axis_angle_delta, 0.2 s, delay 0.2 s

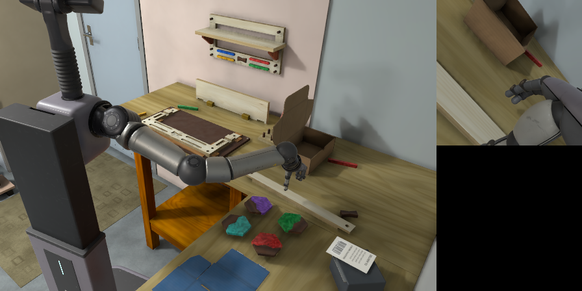R 327 -669 955, 0 1 -100, 94 -33 -1, 69, tips 12 -1 104, 20 80 106, 5 80 105, -8 34 55. Base. Camera -695 -841 1728, 77 35 -53, 42 -91 1

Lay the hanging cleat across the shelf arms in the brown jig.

position: -0.6 -1.8 -0.6; rotation: -0.83 -0.25 -0.49 0.9; gripper: 6.9; thumb: 0.0 0.0 0.0; index: 0.0 -0.1 0.0; middle: 0.0 0.1 0.0; ring: 0.0 0.0 0.0
base: 0.0 0.0 0.0
